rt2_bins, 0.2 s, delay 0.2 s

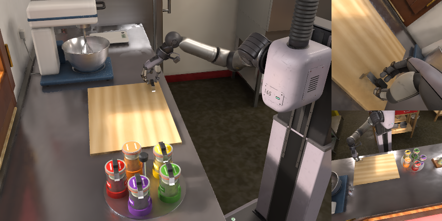R 300 -521 917, 0 0 -100, 94 -34 0, 22, tips 13 22 105, 20 56 105, 5 57 105, -8 34 56. Base. Camera 964 690 1658, -44 -72 -55, -85 52 0

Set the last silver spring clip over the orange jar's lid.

0 128 128 128 128 128 128 223 128 129 128 128 126 128 128 126 128 128 128 128 128 128 128
